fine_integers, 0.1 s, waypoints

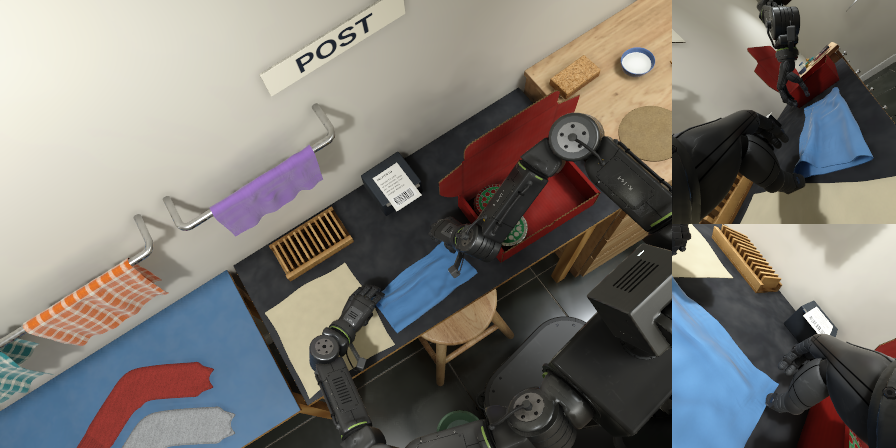R 492 25 53, 1 0 -100, 100 3 1, 35, tips 12 16 105, 17 63 106, 3 63 105, -11 63 102, -23 65 92. L 505 256 53, 11 -45 -88, -20 86 -47, 46, tips 12 -10 105, 18 -69 106, 3 -69 105, -11 -70 102, -23 -72 92. Base. Camera 138 340 1502, 38 -10 -92, -67 -72 -19
49216,2537,5332,21774,22549,24,3460,1217,1595,10475,1750,6293,10564,321,6338,10549,-1073,6344,10232,-2333,6545,9195,50517,25586,5252,-3447,29711,-7335,4633,1239,-994,10492,1755,-6897,10578,315,-6878,10512,-1060,-6982,10246,-2308,-7157,9176,0,0,0

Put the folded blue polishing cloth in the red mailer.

49195,3102,6332,19551,24580,117,3865,1217,1495,10475,1750,6393,10564,321,6438,10549,-1073,6444,10232,-2333,6645,9195,49810,25560,6752,-2814,30054,-6726,5059,1239,-794,10392,1755,-6997,10478,315,-7077,10512,-1060,-7082,10246,-2308,-7257,9176,20,-11,-7
